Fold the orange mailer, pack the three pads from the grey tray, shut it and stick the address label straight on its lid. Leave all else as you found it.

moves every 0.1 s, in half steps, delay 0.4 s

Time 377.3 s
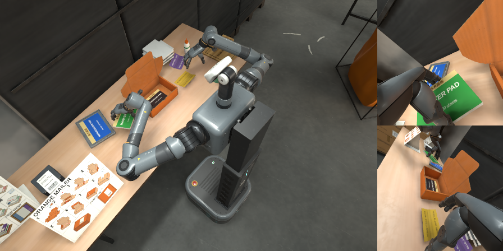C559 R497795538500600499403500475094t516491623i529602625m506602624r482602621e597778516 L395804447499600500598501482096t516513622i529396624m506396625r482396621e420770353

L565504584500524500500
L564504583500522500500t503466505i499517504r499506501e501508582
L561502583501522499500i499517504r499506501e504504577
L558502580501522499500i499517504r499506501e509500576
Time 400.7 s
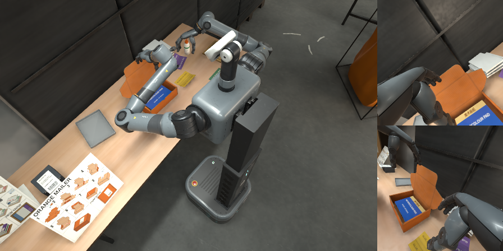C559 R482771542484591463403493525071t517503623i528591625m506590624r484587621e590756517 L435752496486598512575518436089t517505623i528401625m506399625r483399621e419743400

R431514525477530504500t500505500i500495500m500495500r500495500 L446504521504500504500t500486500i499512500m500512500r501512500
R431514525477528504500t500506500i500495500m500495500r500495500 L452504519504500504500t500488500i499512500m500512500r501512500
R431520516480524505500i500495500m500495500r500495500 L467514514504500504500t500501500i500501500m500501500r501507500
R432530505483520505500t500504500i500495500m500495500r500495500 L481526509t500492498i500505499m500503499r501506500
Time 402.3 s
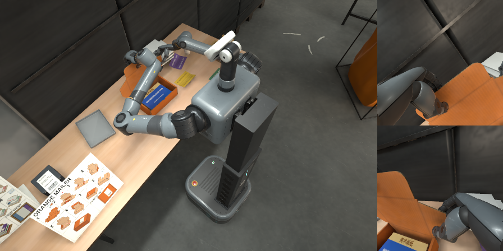C559 R441791542457570444423504564020t517529624i525565625m506566625r486566621e562771514 L412763508480596518573527437023t517473623i525433625m506434624r486435621e418744397

Rt499499502i500498501m500496501r500495500 Lt500496500i500505500m500505500r500506500
Rt500502501i500495500m500495500 Lt500495500i500505500m500505500r501506500
Rt500505500i499494500m500495500r500495500 Lt500495500i500505500m500505500r501506500
Rt500506500i499494500m500494500r500495500 Lt500495500i500505500m500505500
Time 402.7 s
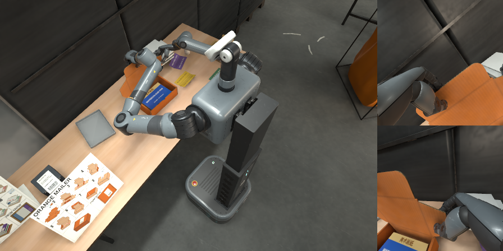C559 R441791542457570444423504564009t517535623i525559624m506562624r486561621e562771514 L412762508480596518573527437013t517468624i525439625m506439624r486440621e418744397

Rt500506500i500499500m500495500 Lt500498500i500504500m500503500r500502499
Rt501505498i500495498m500499499r500495500 Lt501488495i500506497m500502498r500504498
Rt502517493i499489495m500497497r500497499 Lt503477490i499510495m500504497r500505498
Rt504527487i499483493m500494496r500496498 Lt504470486i499514493m500506496r500505498
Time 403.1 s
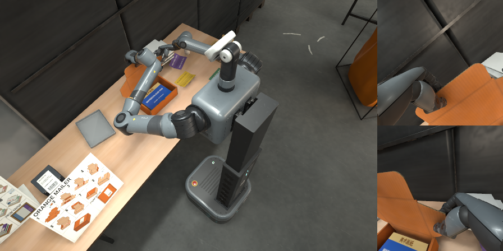C559 R441791542457570444423504564004t517536624i524556625m506557625r487556621e562771514 L412762508480596518573527437004t517464624i524444625m506444625r487446622e418744397

Rt504530485i499483492m500493496r500495498 L500498500500500500500t504472487r500506497
Rt504529486i499482492 Lm500507496
Rm500494497
hold
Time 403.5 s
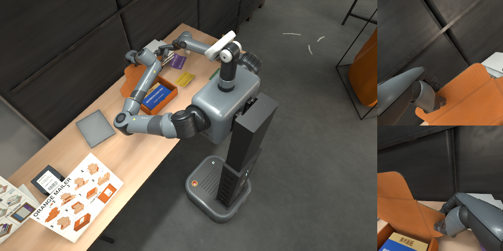C559 R441791542457570444423504564000t517538624i524553625m506554624r487552622e562771514 L412763508480596518573527437000t517462623i524447624m506446624r487446622e418744397

Lm500507497
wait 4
Rm500494498r500494497
L501496499
hold
hold
L506498495511500512500
L512500489520500525500
L515500487524500530500
L515502487525500528500
L516506485525500528500e504520472
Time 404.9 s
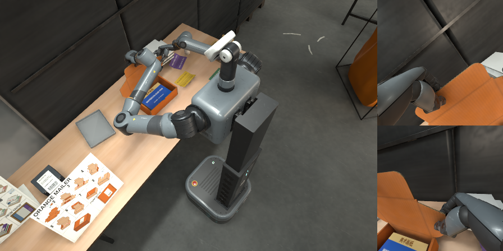C559 R441791542457570444423504564000t517539623i524553625m506553624r487552621e562771514 L412763508480596517573527437000t516461623i524447624m506447624r487446621e418744397

L519510485525500528500e504518475
L521512484524500530500
L519516483523500528500
L518520484524500527500i499516493m500508496
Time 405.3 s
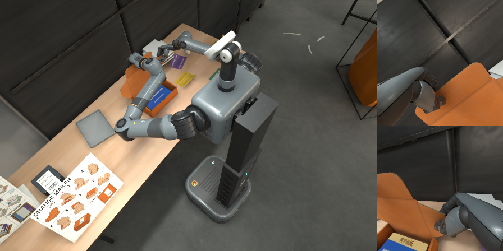C559 R441791541457570444423504564000t517539623i524553625m506553624r487552621e562771514 L414763506462587533565550443000t516461623i524447624m506446624r487446621e419749391

L515524487525498528500
L512528489524498530500t504475489e512520495
L510532491523500528500e510516499
L507534493523500528500e511518503
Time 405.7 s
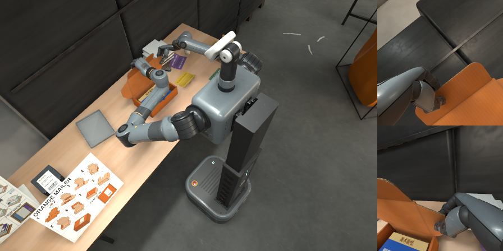C559 R441791541457570444423504564000t516539623i524552625m506553624r487553621e562771514 L418763503446569547552572454000t516461623i524446624m506446624r487446621e420753385

L506534495524500527500e512520511
L504534496524500527500
Rt506529486i499484493m500496498 L503534497523500525500
L501534499523500525500
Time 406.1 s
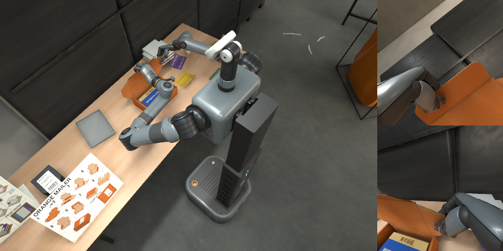C559 R441791541457570444423504564000t516538623i524552625m506553624r487553621e562771514 L421766500433546558534589470000t517460622i524446624m506446624r487446621e422757384

L500534500524500527500
L499532501524500527500
L499530501521500524500t503481493i499512495m500506497r500504498
L499520501513500515500t501493498i500504498m500502499r500501500
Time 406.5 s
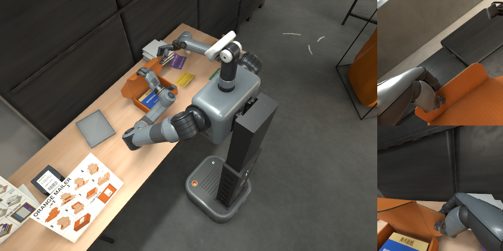C559 R441791541457570444423504564000t516539623i524552625m506553624r487552621e562771514 L422769499427523564517597485000t516460623i524446624m506446624r487446621e425761386

Lt500500499i500499500m500499500r500499500
Lt500501499i500498500m500498500r500498500
L497504503499498499500t500501500i500498500m500498500r500498500
Lt500502500i500498500m500498500r500498500
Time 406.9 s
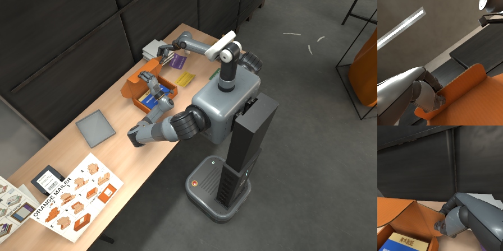C559 R441791541457570444423504564000t517539623i524553625m506553624r487552621e562771514 L423774498425495566496600503000t516460623i524447624m506446624r487446621e429766393

Lt500506501i500495500m500495500r499493500
Lt500511501i501488500m500488500r499487499
Lt501513501i501485499m500486500r499487499
Li501487498m500487499r499491499
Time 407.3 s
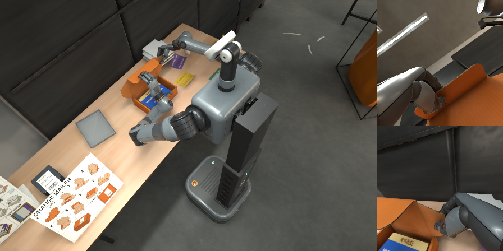C559 R441791541457570444423504564000t517539623i524553625m506553624r487552621e562771514 L423775498426489566491599507002t516462623i524443625m506443624r487444621e430766394

Lr499493499
L499500499m500498499
L499498499499500499500t500503500i500501501m500501500r500496499
L500490497489498488500i500503502m500503501r500499500e488488487
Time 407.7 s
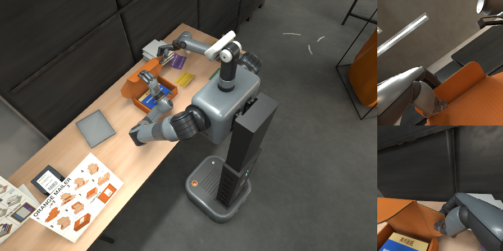C559 R441791542457570444423504564000t517539623i524552625m506553624r487552621e562771514 L423776498425489566492599507019t516469624i525434625m506434625r486434621e430766394

Rr501493496 L503480497480498478500t500504500i500502502m500501501r500498500
L506476495479500473500r500502501
L507476493479500473500t500503500i500500499m500499500r500501501
L512472492476500473500t500503500i500499500m500498500
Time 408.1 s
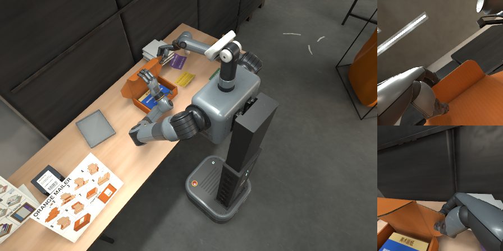C559 R441791542457570444423504564000t517539623i524552625m506553624r487552621e562771514 L422776499425490566492599507036t517476624i526423623m506424624r485424620e430766394

L516466488476500473500i500499500
L522462483477500472500t500502500i500498500e487484474
L522458483479500473500e488484481
L507464496477498475500e490486492
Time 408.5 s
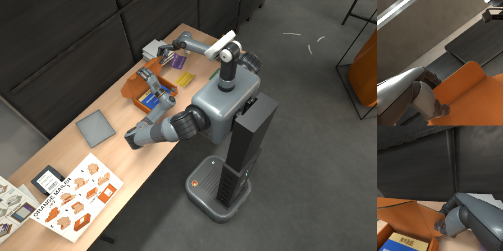C559 R441791542457570444423504564000t517539623i524552625m506553624r487552621e562771514 L423772498425514565511599491039t517480624i526425625m506425625r485423621e426763387

L492474510476498473500e491488502
L482478516477500472500i500501500e492486510
L479480519479500473500e491484514
L478480520477500475500e492480521
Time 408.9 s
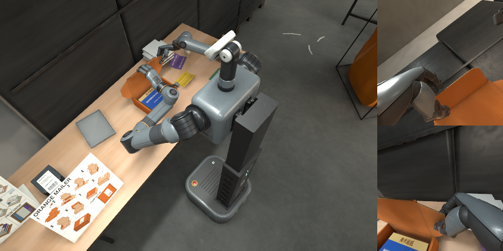C559 R441791542457570444423504564000t517539623i524552625m506553624r487552621e562771514 L427765494431541560531591473043t517483624i526423625m506424625r485423621e423759381

L479482522476500473500e493480525
L479480522477498472500e492480526
L478480520477498472500e493478531
L476482521476500473500e493474534
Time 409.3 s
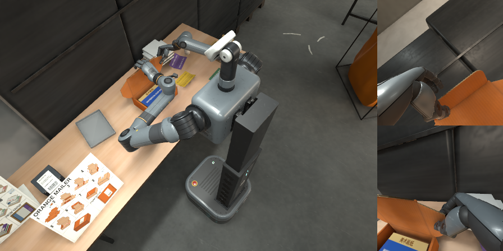C559 R441791542456570444423504564000t517539623i524552625m506553624r487552621e562771514 L424761497442564550548577458043t517483624i526423625m506424625r485423621e421756382

L476482521477500472500
L476482521477498472500
L476482521476500473500t500499500
L476484521476500473500
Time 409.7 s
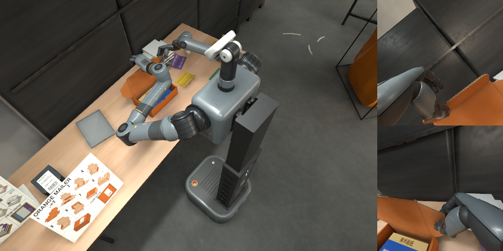C559 R441791542456570444423504564000t517539623i524553625m506553624r487552621e562771514 L421758501455580539561560447043t517483624i526424625m506424625r485423621e420752388

L479484522477500472500
L479484519479500473500
L481486517481500476500
L488492511488500487500
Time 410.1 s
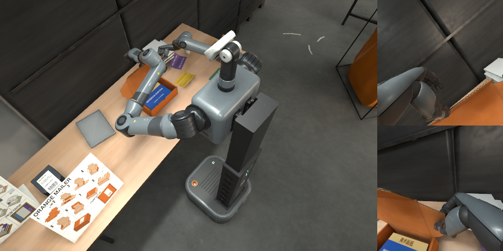C559 R441791542456570444423504564000t517539623i524553625m506553624r487552620e562771514 L416755505476595521571532438043t517483624i526424625m506424625r485423621e419746397

Ri499483492m500497499r500495497 L497496503
hold
hold
hold
